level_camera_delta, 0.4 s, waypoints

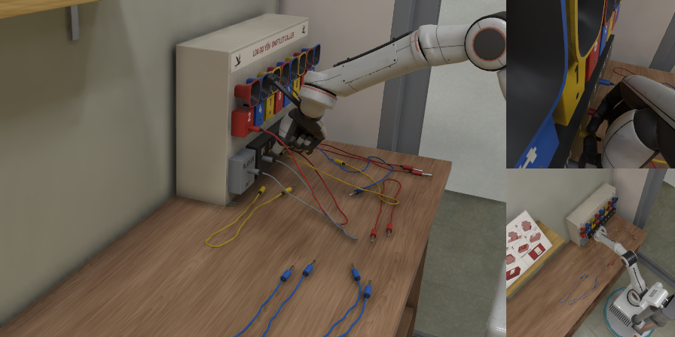R 85 605 1601, -47 87 13, 39 7 92, 0, tips 23 52 155, 26 79 158, 9 64 89, -15 61 79, -32 60 72. Base. Camera 684, 2 37 93, 100 -4 0

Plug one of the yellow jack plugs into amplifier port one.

R491500502500499501501t504524487i505477485m500500500r500500500l501499500 B500500500
